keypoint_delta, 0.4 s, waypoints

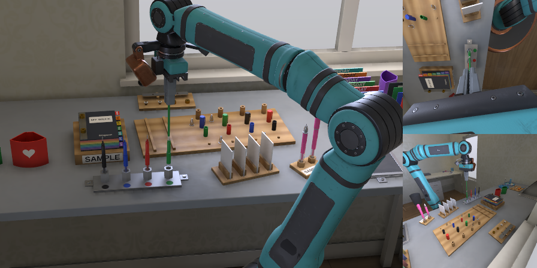R -53 803 1473, -2 100 -2, 40 -1 -92, 2. Camera 1047, 2 52 85, 100 -3 0

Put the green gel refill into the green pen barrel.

R500551500501501495497501503
